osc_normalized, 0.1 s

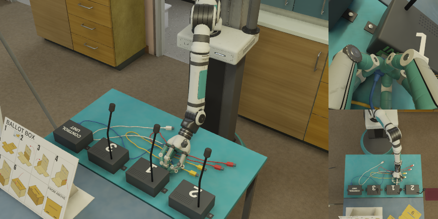R 722 188 814, 80 -5 -59, -28 -91 -30, 8, tips 0 -11 139, 5 -2 136, 6 8 139, -3 14 140, -13 -11 141. Base. Camera 1690 800 2053, -65 -42 -63, -54 84 -1

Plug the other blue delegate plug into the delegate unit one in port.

[0.025, 0.000, -0.002, 0.000, 0.000, 0.000, 0.95, 0.000, 0.013, -0.004, -0.012, 0.006, -0.007, -0.006, -0.018, -0.013, 0.010, -0.014, -0.010, 0.015, 0.012, -0.008, 0.000, 0.000, 0.000]
